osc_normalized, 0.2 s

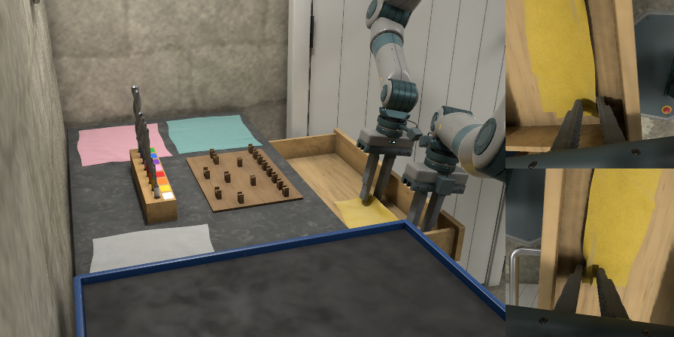R 309 -158 719, 20 5 -98, 95 25 20, 26. L 256 43 718, 20 5 -98, -95 -24 -21, 26. Camera 656 1120 1378, -4 -91 -41, -100 4 -1

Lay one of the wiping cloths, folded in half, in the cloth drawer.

[0.004, 0.003, 0.033, 0.000, 0.000, 0.000, 0.59, 0.005, -0.003, 0.037, 0.000, 0.000, 0.000, 0.59]
